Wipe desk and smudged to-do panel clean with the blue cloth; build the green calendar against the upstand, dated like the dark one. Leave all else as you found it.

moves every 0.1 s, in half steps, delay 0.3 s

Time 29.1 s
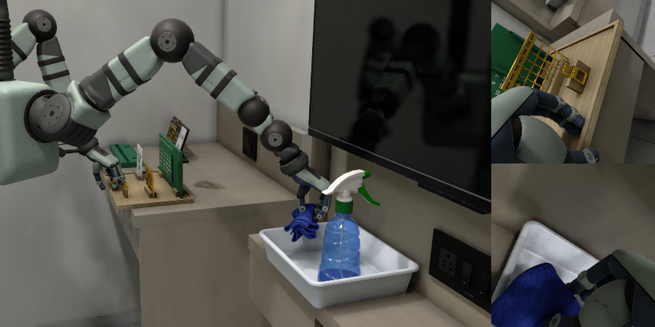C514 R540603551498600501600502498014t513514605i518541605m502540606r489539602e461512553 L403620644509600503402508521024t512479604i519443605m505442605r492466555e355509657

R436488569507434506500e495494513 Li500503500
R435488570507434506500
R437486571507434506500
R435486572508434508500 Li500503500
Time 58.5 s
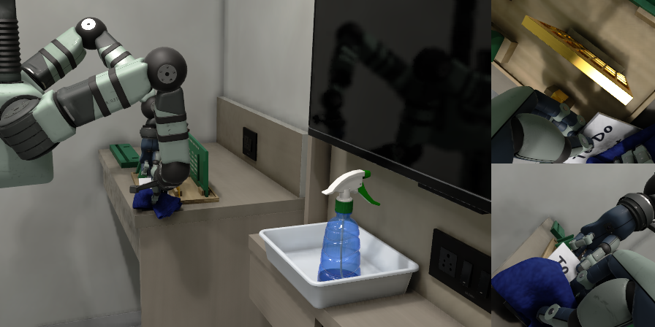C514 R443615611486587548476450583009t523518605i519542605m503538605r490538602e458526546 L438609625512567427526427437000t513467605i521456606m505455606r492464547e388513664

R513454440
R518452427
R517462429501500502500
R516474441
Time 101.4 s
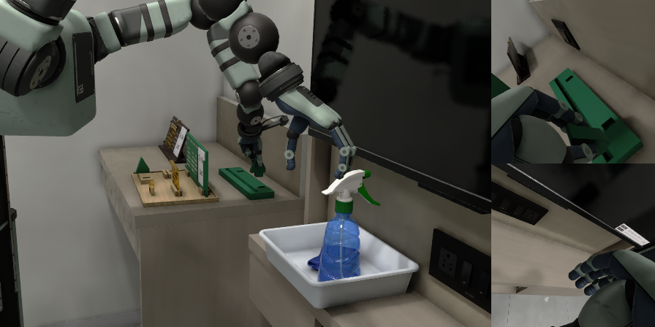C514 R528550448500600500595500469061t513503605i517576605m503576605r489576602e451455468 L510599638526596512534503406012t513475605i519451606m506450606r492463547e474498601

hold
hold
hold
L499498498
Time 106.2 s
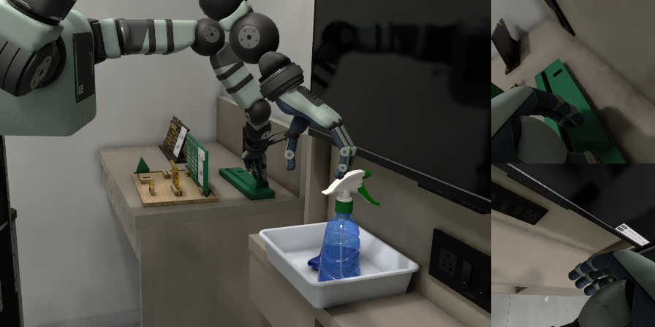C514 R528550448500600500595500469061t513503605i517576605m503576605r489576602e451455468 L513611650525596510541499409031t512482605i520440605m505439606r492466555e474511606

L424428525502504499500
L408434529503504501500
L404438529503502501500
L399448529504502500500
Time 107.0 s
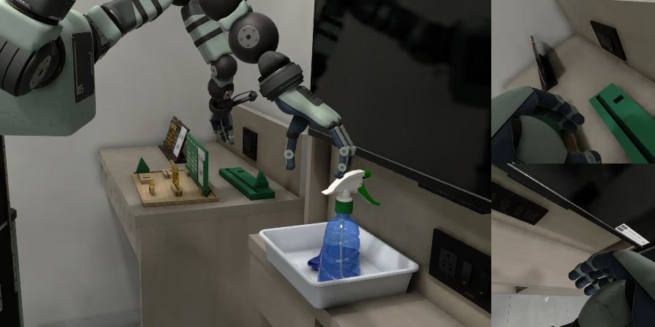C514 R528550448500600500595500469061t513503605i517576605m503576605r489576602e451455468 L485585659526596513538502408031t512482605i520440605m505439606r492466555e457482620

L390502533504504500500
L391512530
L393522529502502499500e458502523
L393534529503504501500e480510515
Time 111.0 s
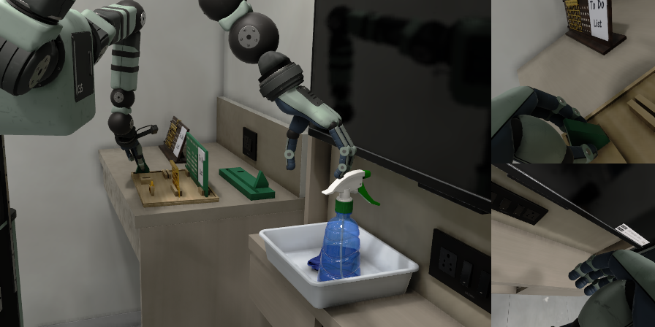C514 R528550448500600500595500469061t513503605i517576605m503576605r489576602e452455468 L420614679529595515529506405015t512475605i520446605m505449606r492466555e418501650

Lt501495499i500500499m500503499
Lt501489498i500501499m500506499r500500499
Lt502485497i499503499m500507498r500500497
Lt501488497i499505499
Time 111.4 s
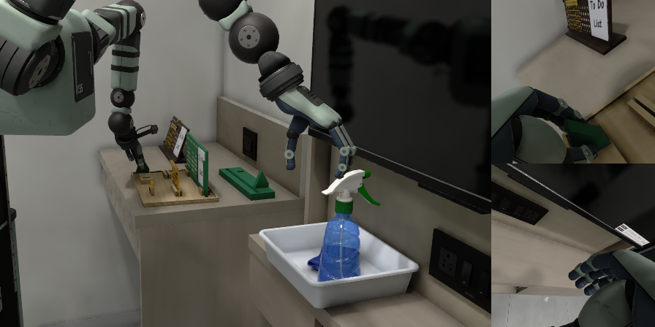C514 R528550448500600500595500469061t513503605i517576605m503576605r489576602e452455468 L420614679529595515529506405015t512476604i520450606m505447605r492466555e418501650

L499494498i499506498
L499478498m500507497r500500498
L502456499r500500498
L516432502502498499500
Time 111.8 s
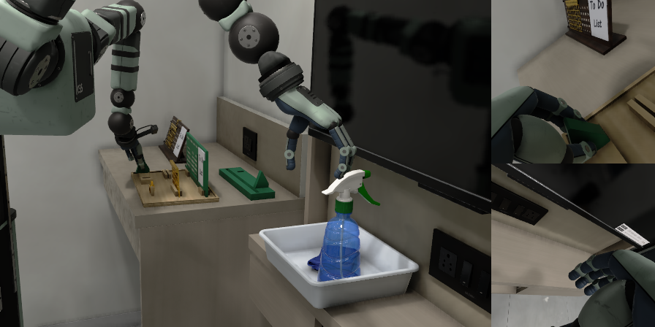C514 R528550448500600500595500469061t513503605i517576605m503576605r489576602e452455468 L420613679529595515529506405012t513473604i520448606m505449606r492466553e418501650

L534418503r500500498e530422465
L550408504e534414452
L558404507e553414437
L563402509503498501500i499504499r500499498e558420429
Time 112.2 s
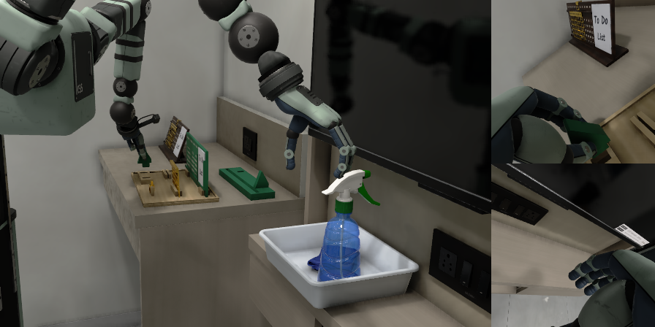C514 R528549448500600500595500469061t513503605i517576605m503576605r489576602e452455468 L422603680529594516530507405012t513473604i520449605m506449605r492466551e423493647

L568408510
L578418509503498501500
L588434512503498501500
L600456515503498501500r500499499
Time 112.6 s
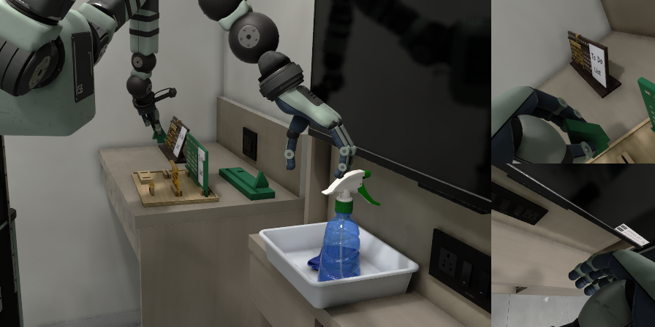C514 R528550448500600500595500469061t513503605i517576605m503576605r489576602e452455468 L435584681529594517531508405012t513473604i520449605m506449605r492466549e432476635

L608478516503496501500
L611500515
L609520514503498501500
L598544514503498501500
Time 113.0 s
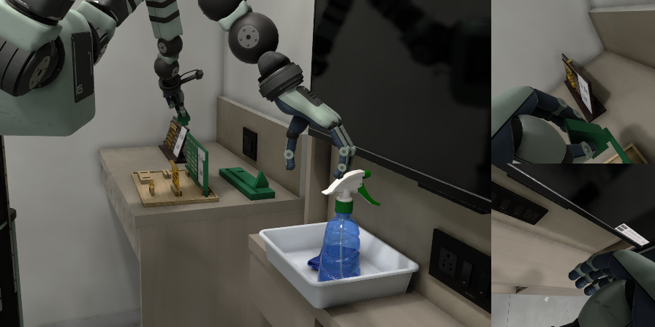C514 R528550448500600500595500469061t513503605i517576605m503576605r489576602e452455468 L454572685528594519532509406012t513473604i519448605m506449605r492465547e440467623

L588564512503498501500
L574582509
L567590508502498499500
L559592509
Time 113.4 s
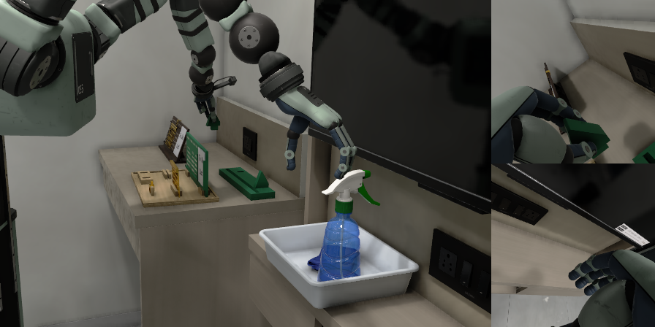C514 R528550448500600500595500469061t513503605i517576605m503576605r489576602e451455468 L476578688526594521534511407012t513473604i519448605m506449605r492464547e453476621

L555588506
L545570504500500500500
L534550503503500501500
L515524500t499490497r500499500
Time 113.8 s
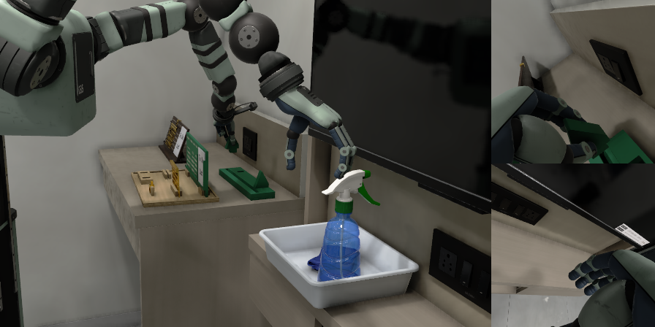C514 R528550448500600500595500469061t513503605i517576605m503576605r489576602e451455468 L491597691525594522535512407012t513473604i519448605m506449605r492464547e464497621

L502506499
L499496498499500498500
hold
L497498499500500500500
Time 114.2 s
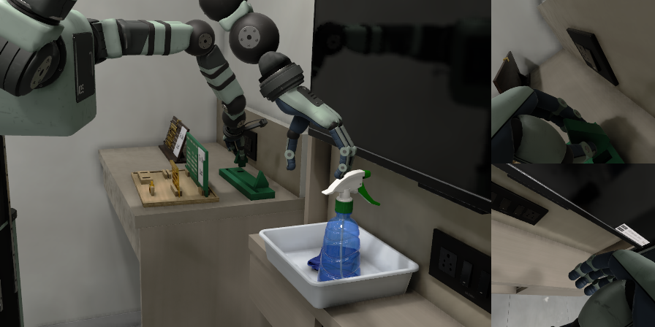C514 R528550448500600500595500469061t513503605i517576605m503576605r489576602e451455468 L497607691525594523535513407012t513473604i519448605m506449605r492464547e467512620

L498500496503498507500
L500502496504496514500
L504502494505496515500
L501502493505496515500
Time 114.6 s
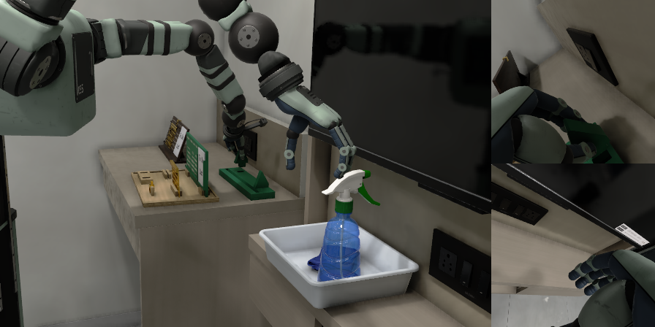C514 R528550448500600500595500469061t513503605i517576605m503576605r489576602e451455468 L497607692525594523536513407012t513473604i519449605m506449605r492463547e467512620

L501502493505498515500
L499502494506498515500
L500502496506496515500
L500502496504496514500
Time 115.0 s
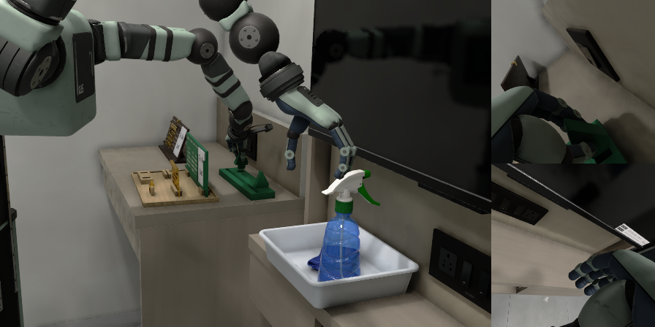C514 R528550448500600500595500469061t513503605i517576605m503576605r489576602e451455468 L497608691513596526536520409012t512473604i519449605m506449605r492463547e470518616

L500506496501498508500
L498508496
L497506497
L498504496
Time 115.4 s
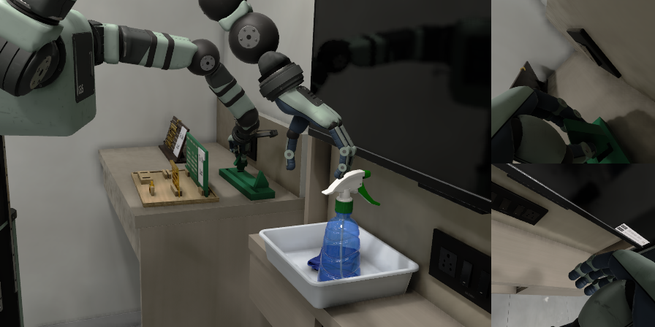C514 R528550448500600500595500469061t513503605i517576605m503576605r489576602e451455468 L497609690503596529536526410012t512473604i519449605m506449605r492463547e471524612

L503500497
L507500495
L501500497497502493500
L494502501491502484500
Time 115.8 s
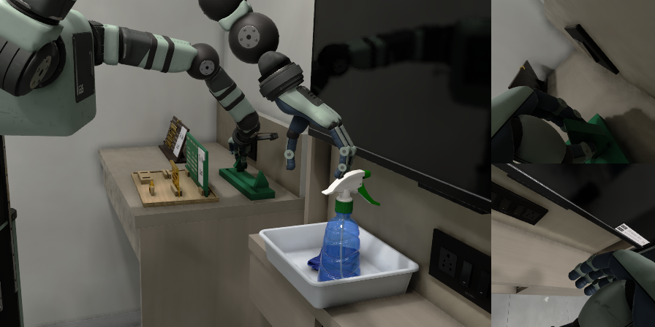C514 R528550448500600500595500469061t513503605i517576605m503576605r489576602e451455468 L498611690502596529536527411012t512473604i519449605m506449605r492463547e471527612

L489502505487502480500
L488504503489500479500t501490497i500504499m499508497
L488506503491500480500
L489508500493500484500
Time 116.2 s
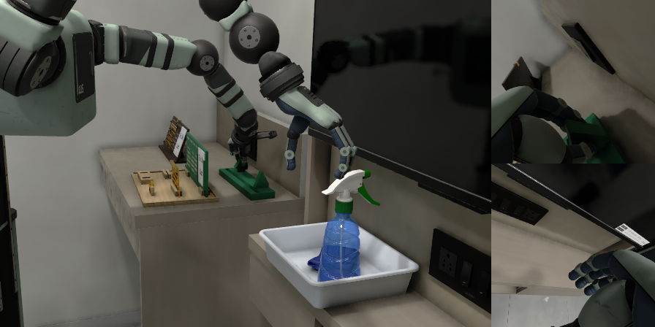C514 R528550448500600500595500469061t513503605i517576605m503576605r489576602e451455468 L498611690509596526537521409012t512473604i519449605m506449605r492463547e470525614

L493508499495500489500
L497506497
L497504497
hold
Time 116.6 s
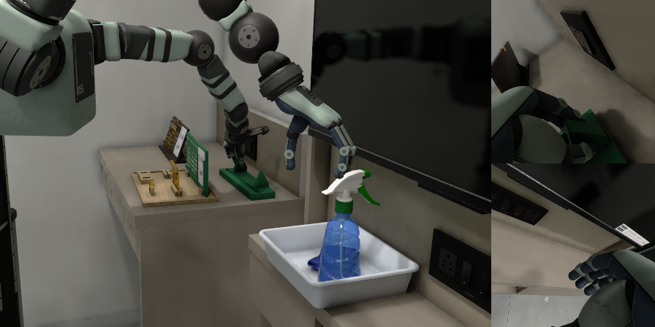C514 R528550448500600500595500469061t513503605i517576605m503576605r489576602e451455468 L496613691522596520539510408012t512473604i520449605m505450605r492463547e467519619

hold
Lt501492498i500503499m500505497
Lt500497499i500501499m500502499
Lt500501500i500499500m500499500
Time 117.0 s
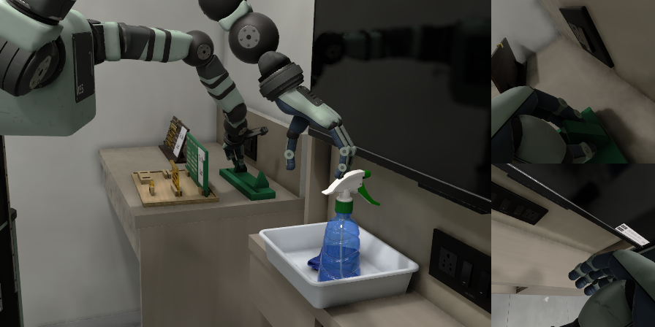C514 R528550448500600500595500469061t513503605i517576605m503576605r489576602e451455468 L496614691523595519539509408012t512473604i520449605m505449605r492463547e467519620

hold
Lt500501500i500499500m500499500
Lt500501500i500499500m500499500
Lt500503500i500497500m500497500
Lt500506500i500493500m500493500r500501502
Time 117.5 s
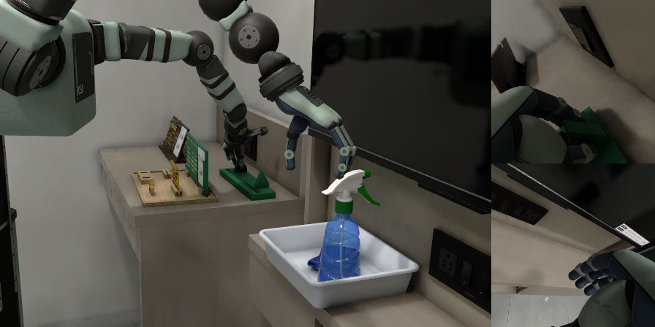C514 R528550448500600500595500469061t513503605i517576605m503576605r489576602e451455468 L496614690523595519539509408015t512475605i520448605m505448605r492463547e467519620

Lr500502505
Lr500502505
Lr500502506
Lr500501504
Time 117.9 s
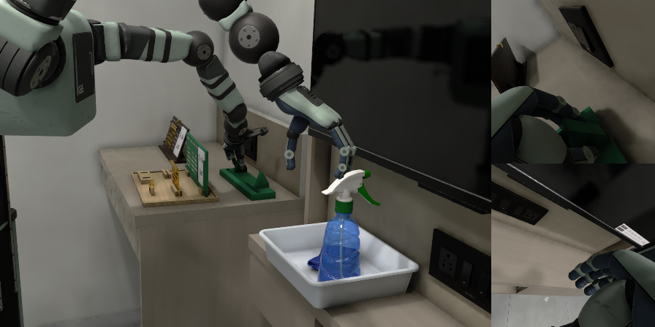C514 R528550448500600500595500469061t513503605i517576605m503576605r489576602e451455468 L496614691523595519539509408023t512479605i520443605m505444605r492464548e467519620

L497494499
L497474499
L497448497500502500500r500500501
L492426492501512502500
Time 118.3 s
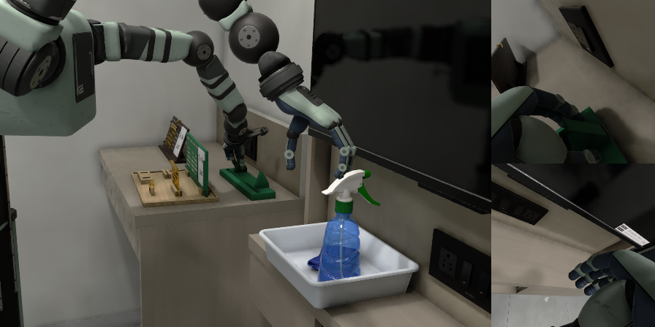C514 R528550448500600500595500469061t513503605i517576605m503576605r489576602e451455468 L496614691523595519539509408028t512481605i520441605m505441605r492466554e467519620

L483416486502524504500
L470410476503540507500e481390495
L460410467503556512500e470386491
L455420461504564514500e461394491
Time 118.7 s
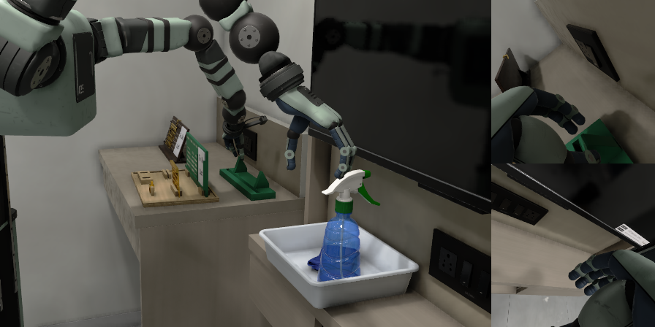C514 R528550448500600500595500469061t513503605i517576605m503576605r489576602e451455468 L495603690523596518533510406028t512481605i520441605m505441605r492466555e466510621

L452438460503566512500e457416497
L453462462503566512500
L455480463503566512500
L455492461504566514500
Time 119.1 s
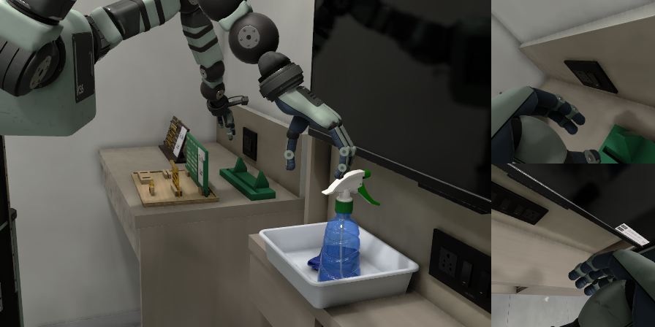C514 R528550448500600500595500469061t513503605i517576605m503576605r489576602e451455468 L488586683521597512494513401028t512481605i520440605m505441605r492466555e460486620

L455496461502566514500
L456498460501566513500
L456498458503568512500
L456498458503566512500
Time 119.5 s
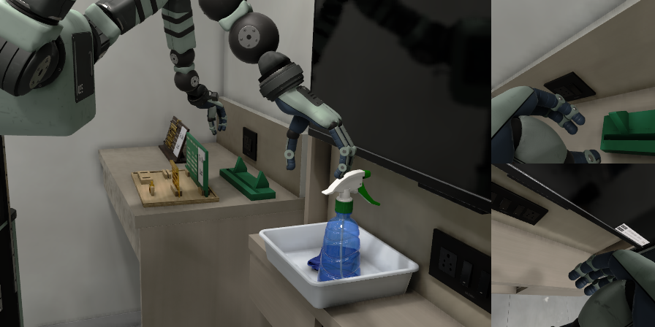C514 R528550448500600500595500469061t513503605i517576605m503576605r489576602e451455468 L478583675516599506449513415028t512481605i520440605m505441605r492466555e452476622

L459498461503564512500
L466500467502554510500
L474498474501542506500
L485498485502522504500
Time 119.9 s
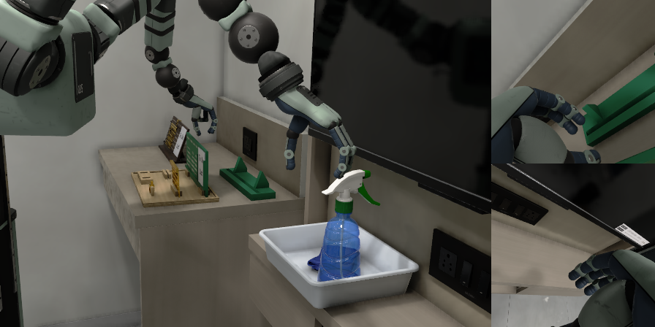C514 R528549448500600500595500469061t513503605i517576605m503576605r489576602e452455468 L469583667508600502415508447028t512481605i520440605m505441605r492466555e445476628

L495498493501508502500
hold
L499498498
L497502499
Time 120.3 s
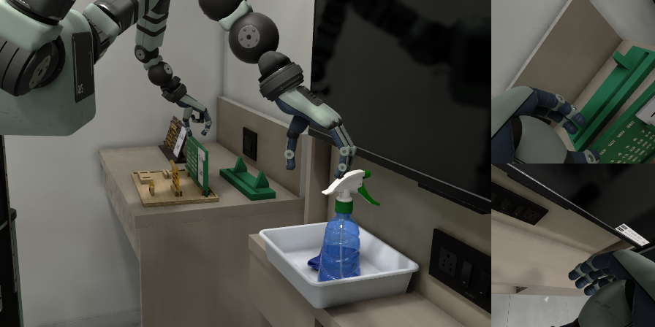C514 R528550448500600500595500469061t513503605i517576605m503576605r489576602e452455468 L464583663504600502405504470028t512481605i520440605m505441605r492466555e442477631

L498518495
L497534493
L498540495
L498538496500502500500
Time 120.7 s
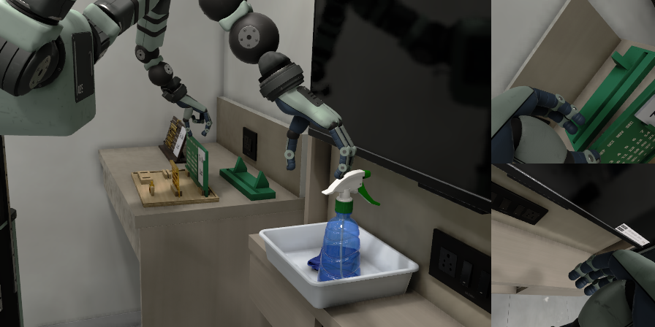C514 R528550448500600500595500469061t513503605i517576605m503576605r489576602e452455468 L465583663504600501405504470028t512481605i520440605m505441605r492466555e442477631

L498522496
L497506499500500500500
hold
hold
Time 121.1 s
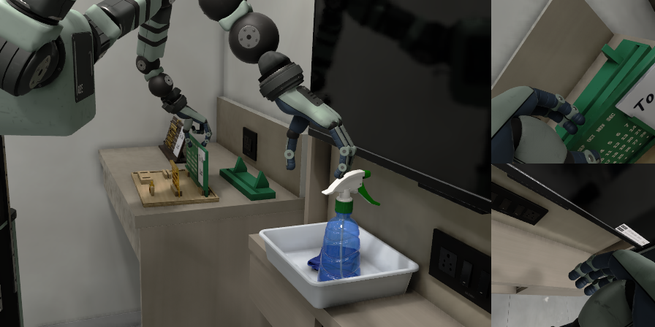C514 R528550448500600500595500469061t513503605i517576605m503576605r489576602e452455468 L464592662504600501405504471028t512481605i520440605m505441605r492466555e442483634

hold
hold
Lt500496500i500503500m500504500
Lt500494500i500504500m500505500
Li500504500m500505500
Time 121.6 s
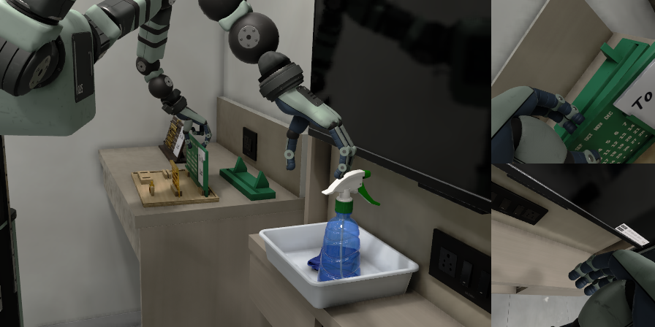C514 R528550448500600500595500469061t513503605i517576605m503576605r489576602e452455468 L464592662504600501405504470028t512481605i520440605m505441605r492466555e442484635

Lt500495500i500504500m500506500
Lt500496500i500504500m500506500
Lt500495500i500504500m500506500
Lt500495500i500504500m500506500
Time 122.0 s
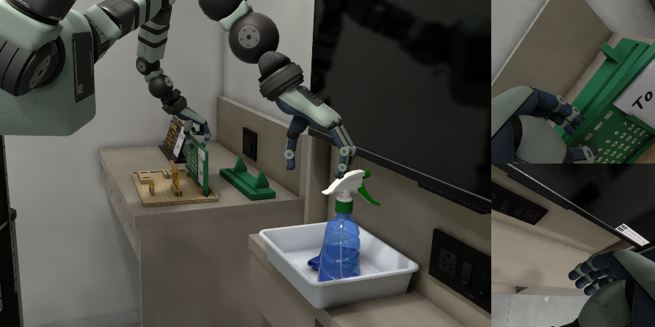C514 R528550448500600500595500469061t513503605i517576605m503576605r489576602e452455468 L464592662504600501405504470019t512476605i520444605m505445605r492466555e442484635

Lt500495500i500504500m500506500
Lt500495500i500504500m500506500
Lt500500499i500505500m500501499
Lt500500499i500505500
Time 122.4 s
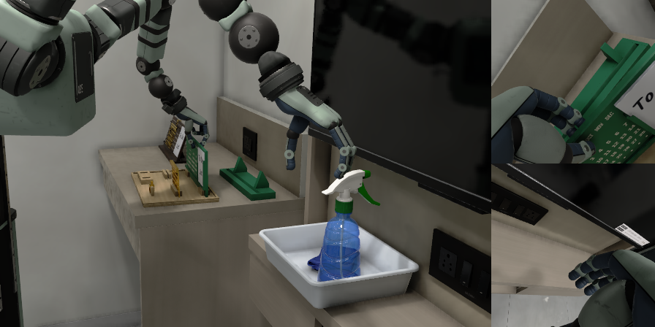C514 R528550448500600500595500469061t513503605i517576605m503576605r489576602e452455468 L464592662504600501405504470008t512471605i520449605m505452606r492466555e442484635

Li500505500
Lt500498499i500502500m500502499
Lt501492498i499501499m500504499r500500499
Lt501488497i499503498m500506498r500500498
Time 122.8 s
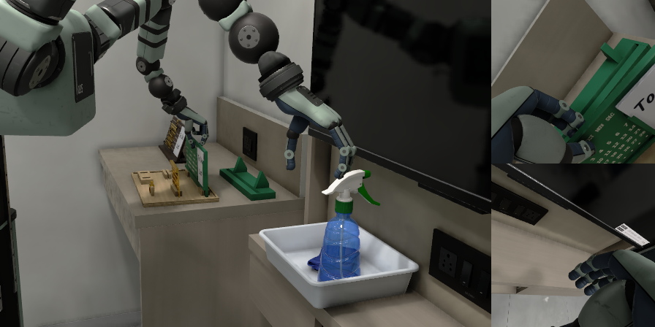C514 R528550448500600500595500469061t513503605i517576605m503576605r489576602e452455468 L464592662504600501405504470006t512472605i520454606m505453606r492466555e442484635

Lt501486496i498504498
L498488496i499505498m499506497r500500497
L498468496t501488496
L513454505501500502500r500500498
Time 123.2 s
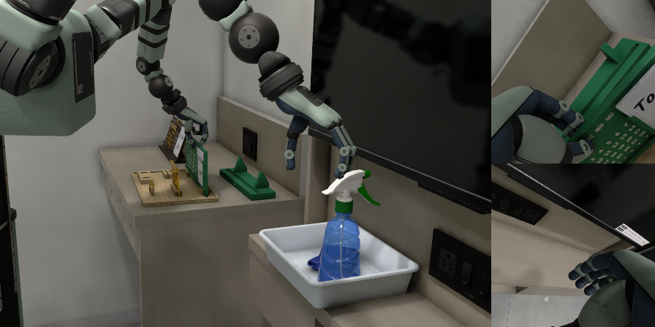C514 R528550448500600500595500469061t513503605i517576605m503576605r489576602e452455468 L464592662504600501405504470004t513471604i520454605m506454606r492466554e442484635

L534450518498498505500r500500498
L559456531498496510500
L579462542497496512500m500507497r500500498
L589468548496496515500
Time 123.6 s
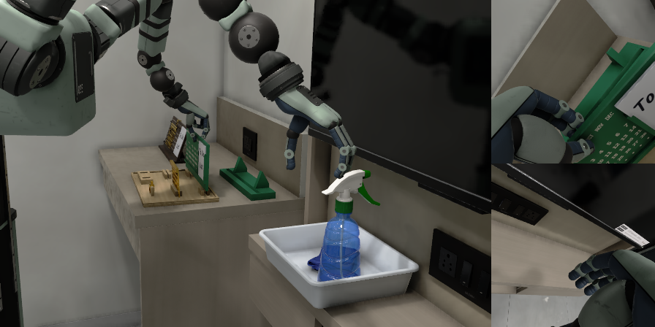C514 R528549448500600500595500469061t513503605i517576605m503576605r489576602e452455468 L466586663502600501405503470004t512470604i520454605m505454606r492466552e443480632

L590470552496494515500r500500498
L590470550497494512500
L586468547497494512500
L572472540498496510500t501489496r500499499
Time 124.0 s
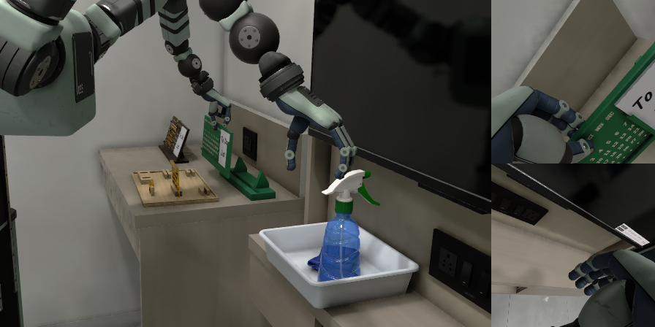C514 R528550448500600500595500469061t513503605i517576605m503576605r489576602e452455468 L483579672493600497406492468004t513470604i520454605m506454606r492466550e449478626

L557478530499496507500
L534484518500498504500
L514490507
L500494500r500499499
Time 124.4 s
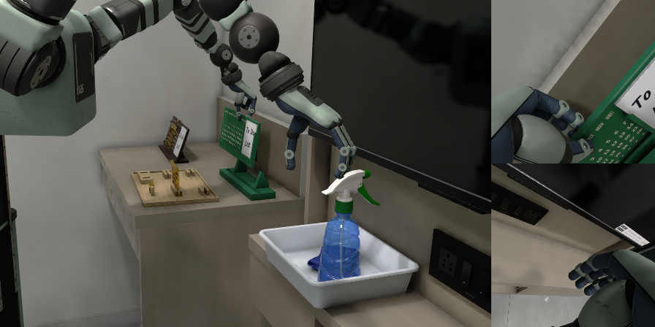C514 R528550448500600500595500469061t513503605i517576605m503576605r489576602e451455468 L499574682484599494408483465004t513470604i520454605m506455606r492466548e453485627

hold
hold
L498496496500500500500
L499498494
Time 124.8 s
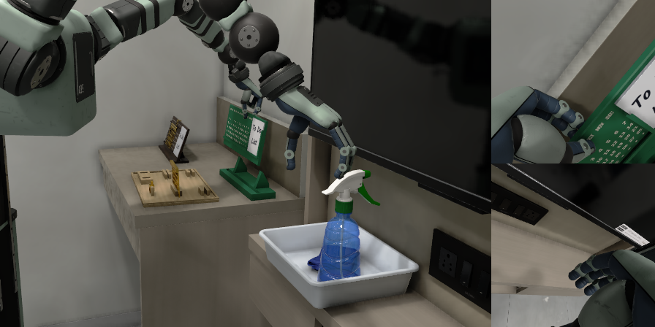C514 R528550448500600500595500469061t513503605i517576605m503576605r489576602e451455468 L503573684483598494408482464004t513471604i520454605m506455606r492465547e453488629

L499506478499504503500
L501514458496506506500
L506522445497508508500
L512524442500508509500
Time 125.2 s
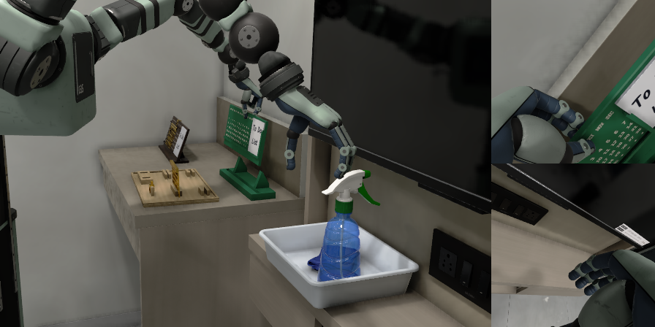C514 R528550448500600500595500469061t513503605i517576605m503576605r489576602e451455468 L503573683483598494408482464004t513471604i520454605m506455605r492464547e453488628

L515526450503506507500
L521528463504502505500
L522528481
L521526497502500499500
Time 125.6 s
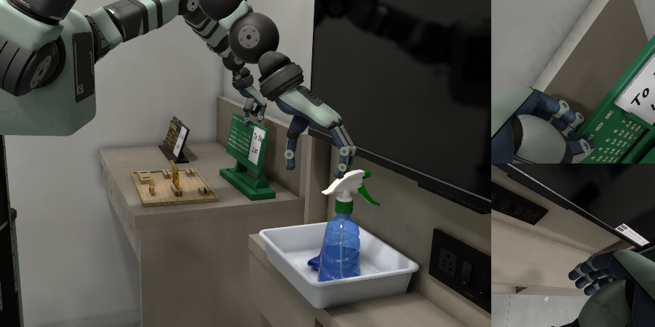C514 R528550448500600500595500469061t513503605i517576605m503576605r489576602e451455468 L505579673477597494408476470004t513471604i520454605m506455605r492464547e458488624

L511524504
L503522503
L497520497
L493520494
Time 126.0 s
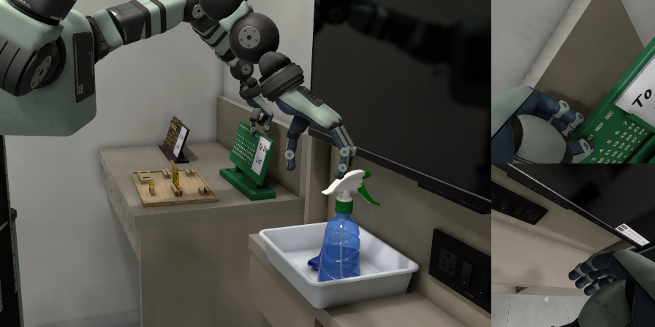C514 R528550448500600500595500469061t513503605i517576605m503576605r489576602e451455468 L509585670476597496408476470004t513470604i520454605m506455606r492464547e462492621

L493516494
L493512494t500489497m499507496r500499500
L497506488
L501502482
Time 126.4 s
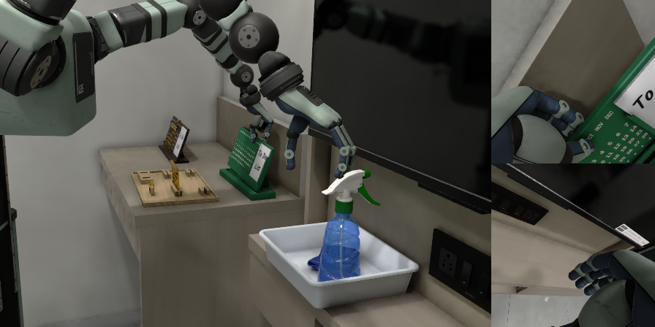C514 R528550448500600500595500469061t513503605i517576605m503576605r489576602e451455468 L509590670476597496408476470004t513470604i520454605m506455606r492464547e463496622

L505500481498502501500
L506500484496502502500
L503504492493500505500
L498508501492498506500
